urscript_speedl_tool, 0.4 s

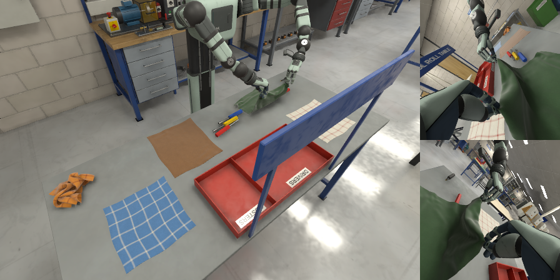R 259 628 933, 21 98 4, 97 -21 14, 0, tips 13 45 102, 19 50 105, 4 32 102, -11 39 102. L 421 627 1049, -10 98 -19, 47 22 86, 0, tips 10 -35 104, 18 -40 105, 7 -44 106, -11 -38 102. Base. Camera 770, -1 72 69, 100 1 0

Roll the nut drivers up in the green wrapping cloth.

speedl(in_tool([-0.044, 0.009, 0.065, 0.08, -0.03, 0.06]), a=5) # right
rq_move(254) # right
set_thumb([0.000, 0.000, 0.000]) # right
set_index([0.000, 0.000, 0.000]) # right
set_middle([0.000, 0.000, 0.000]) # right
set_ring([0.000, 0.000, 0.000]) # right
speedl(in_tool([-0.043, -0.007, 0.066, -0.08, -0.02, -0.07]), a=5) # left
rq_move(255) # left
set_thumb([0.000, 0.000, 0.000]) # left
set_index([0.000, 0.000, 0.000]) # left
set_middle([0.000, 0.000, 0.000]) # left
set_ring([0.000, 0.000, 0.000]) # left
set_base([0.000, 0.000, 0.000])
